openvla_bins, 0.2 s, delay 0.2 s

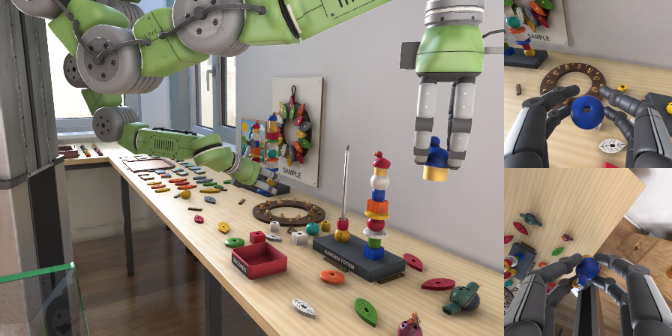R 229 -16 465, -1 98 22, -42 20 -89, 17, tips 19 -15 144, 18 18 145, -18 13 144, -18 -17 145. L 47 48 1111, 63 37 69, 69 16 -71, 27, tips 18 23 144, 18 -20 144, -18 -33 146, -18 32 146. Base. Camera 1191, 1 -98 -22

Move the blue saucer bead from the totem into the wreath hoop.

128 128 128 128 128 128 5 128 128 128 128 128 128 128 128 128 128 128 128 118 156 141 128 125 127 55 128 128 128 128 128 128 128 128 128 128 128 128 128 128 128
